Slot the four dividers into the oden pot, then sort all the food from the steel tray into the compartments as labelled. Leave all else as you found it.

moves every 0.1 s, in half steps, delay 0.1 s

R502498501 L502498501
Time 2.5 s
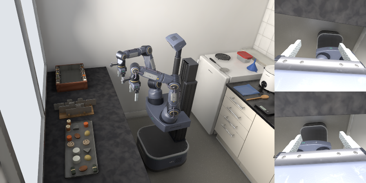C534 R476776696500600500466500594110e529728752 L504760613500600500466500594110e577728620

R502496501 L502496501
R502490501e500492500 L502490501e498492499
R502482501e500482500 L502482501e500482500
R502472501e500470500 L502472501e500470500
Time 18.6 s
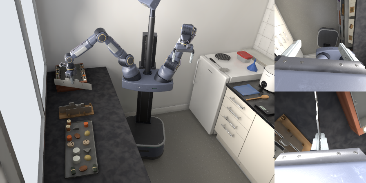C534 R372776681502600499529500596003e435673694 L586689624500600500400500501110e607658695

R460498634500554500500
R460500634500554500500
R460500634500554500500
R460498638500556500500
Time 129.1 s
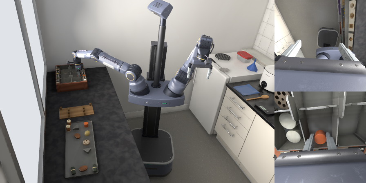C534 R371803744500600500471500596033e426718694 L603689570500600500400500501110e624658640

R500526500500500500510
R501510498500500500503
R503500499
hold
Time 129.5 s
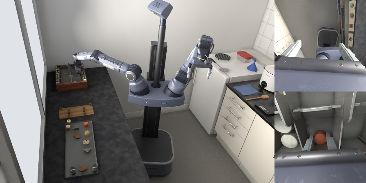C534 R371807744500600500471500596043e426721695 L603689570500600500400500501110e624658640

R502498501500500500497
R502498501500500500497
hold
hold
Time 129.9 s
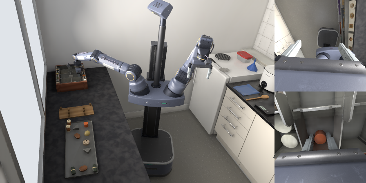C534 R371807744500600500471500596038e426721695 L603689570500600500400500501110e624658640

hold
hold
R502498501500500500497
hold
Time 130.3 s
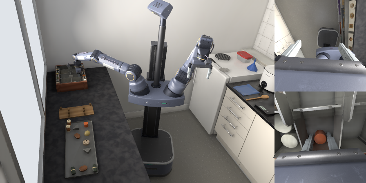C534 R371807744500600500471500596034e426721695 L603689570500600500400500501110e624658640

hold
hold
R503478499
R503454499
R500420500
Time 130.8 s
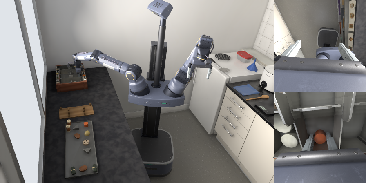C534 R371804744500600500471500596034e426718694 L603689570500600500400500501110e624658640

R501400498
R504404489e508448477
R510426474500502500507
R518450436
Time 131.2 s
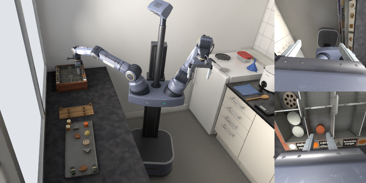C534 R371786742500600500471500596034e428707690 L603689570500600500400500501110e624658640

R526472402
R532488375
R535496370
R536498369
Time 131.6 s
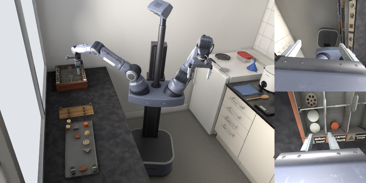C534 R377781721500600500471500596041e433690672 L603689570500600500400500501110e624658640

R537500371
R537502367
R538506370
R537508367
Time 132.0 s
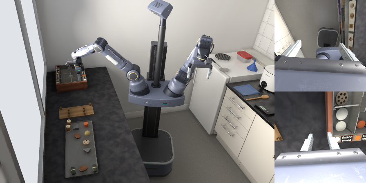C534 R384782694500600501471499596041e441679660 L603689570500600500400500501110e624658640

R536510369
R535512370
R534512372
R535512370
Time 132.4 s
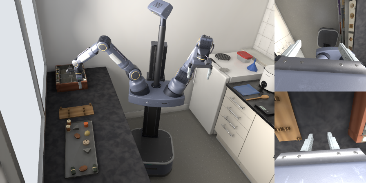C534 R392784667500600501471499596041e449673651 L603689570500600500400500501110e624658640

R535512370
R534512372
R534512372
R533512374497498501500
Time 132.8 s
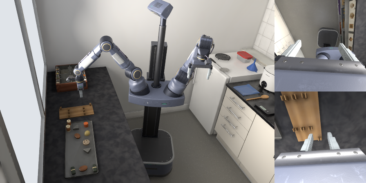C534 R399787640500600501471499596041e453672643 L603689570500600500400500501110e624658640

R537514371
R536514369
R535512370
R535512370
